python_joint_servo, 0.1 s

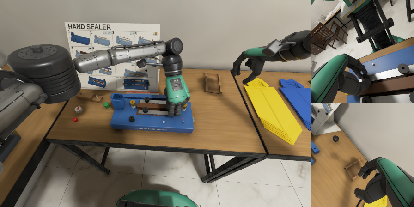R joints 119 72 -113 109 82 -49 21, 548 -275 173, 0 0 -100, 94 33 0, 31, tips 15 24 124, 23 69 125, 6 70 125, -10 40 66, -21 39 60. L joints 91 9 -95 63 120 -93 -109, 453 -28 74, 1 0 -100, 95 30 1, 12, tips 21 -34 124, 25 -62 125, 5 -59 125, -10 -43 56, -22 -42 51. Torso joints 213. Base. Head 4 43. Camera 152 6 495, 61 6 -79, 8 -100 -1
right.servo_j([2.079, 1.253, -1.968, 1.899, 1.427, -0.858, 0.372])
right.gripper.move(0.031)
right.move_thumb(0.015, 0.024, 0.124)
right.move_index(0.023, 0.069, 0.125)
right.move_middle(0.006, 0.070, 0.125)
right.move_ring(-0.010, 0.040, 0.066)
right.move_little(-0.021, 0.039, 0.060)
left.servo_j([1.588, 0.159, -1.654, 1.106, 2.097, -1.618, -1.909])
left.gripper.move(0.012)
left.move_thumb(0.021, -0.034, 0.124)
left.move_index(0.025, -0.062, 0.125)
left.move_middle(0.005, -0.059, 0.125)
left.move_ring(-0.010, -0.043, 0.056)
left.move_little(-0.022, -0.042, 0.051)
torso.move(0.213)
base.move(0.000, 0.000, 0.000)
head.move(0.077, 0.746)

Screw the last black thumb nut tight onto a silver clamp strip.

right.servo_j([2.081, 1.255, -1.967, 1.902, 1.427, -0.859, 0.373])
right.move_thumb(0.015, 0.023, 0.124)
right.move_index(0.023, 0.070, 0.125)
left.servo_j([1.593, 0.149, -1.661, 1.102, 2.097, -1.635, -1.925])
left.gripper.move(0.001)
left.move_thumb(0.010, -0.053, 0.117)
left.move_index(0.022, -0.050, 0.121)
left.move_middle(0.006, -0.055, 0.122)
left.move_ring(-0.011, -0.043, 0.056)
left.move_little(-0.021, -0.042, 0.051)
